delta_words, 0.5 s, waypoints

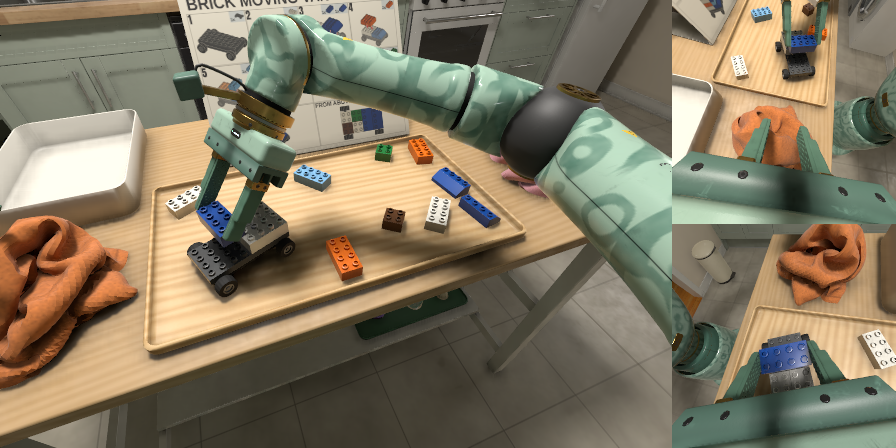R -149 283 295, -46 78 -43, -68 0 73, 63. L -366 230 228, 58 79 22, 34 1 -94, 37. Base. Head -21 45. Camera 380, 0 71 70, 100 0 0

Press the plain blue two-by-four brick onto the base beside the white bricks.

R left 1 down 30 near 3 close 14 L right 0 tipaway 0 B500500500 E500501
